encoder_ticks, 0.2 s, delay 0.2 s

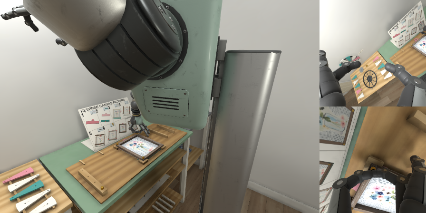R joints 71 62 -119 76 -43 1 -83, 439 -511 40, 1 -1 -100, -98 -18 -1, 0, tips 0 -8 126, 23 90 139, 0 4 127, -23 91 138. L joints 146 33 -99 128 -62 2 -146, 497 14 666, 68 -35 -65, -73 -45 -52, 53, tips 0 36 132, 23 -103 129, 0 -34 134, -23 -102 129. Torso joints 916. Base. Camera -32 434 611, 28 -91 -32, -95 -30 2
2855,2755,690,2916,1562,2056,1102,0,0,-8,126,23,90,139,0,4,127,-23,91,138,3707,2427,920,3506,1343,2071,388,53,0,36,132,23,-103,129,0,-34,134,-23,-102,129,916,0,0,2048

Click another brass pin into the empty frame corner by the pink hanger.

2861,2761,692,2925,1555,2053,1101,0,0,7,117,23,82,143,0,-19,112,-23,81,143,3707,2426,920,3503,1343,2072,387,53,0,36,132,23,-102,130,0,-35,134,-23,-102,129,915,0,0,2048
